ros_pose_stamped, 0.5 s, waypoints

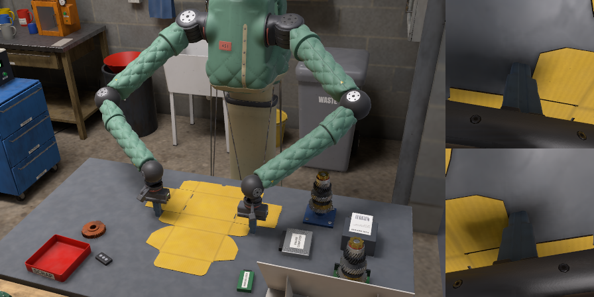R 804 -148 832, 1 0 -100, 1 -100 0, 0. L 798 260 832, 0 -1 -100, 2 -100 1, 0. Base. Camera 2141 638 2032, -81 -29 -51, -32 95 -4
right_pose: {position: {x: 0.8037, y: -0.1483, z: 0.8321}, orientation: {x: -1.000, y: -0.004, z: -0.004, w: 0.001}}
right_gripper: {position: 0.0000}
left_pose: {position: {x: 0.7982, y: 0.2597, z: 0.8320}, orientation: {x: 1.000, y: 0.009, z: 0.001, w: 0.003}}
left_gripper: {position: 0.0000}
base: {forward: 0.0000, left: 0.0000, turn_left: 0.000}

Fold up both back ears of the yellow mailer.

right_pose: {position: {x: 0.8030, y: -0.1387, z: 0.8380}, orientation: {x: -1.000, y: -0.009, z: 0.000, w: -0.001}}
left_pose: {position: {x: 0.7975, y: 0.2496, z: 0.8388}, orientation: {x: 1.000, y: 0.009, z: -0.002, w: 0.003}}
base: {forward: -0.0003, left: -0.0006, turn_left: 0.000}
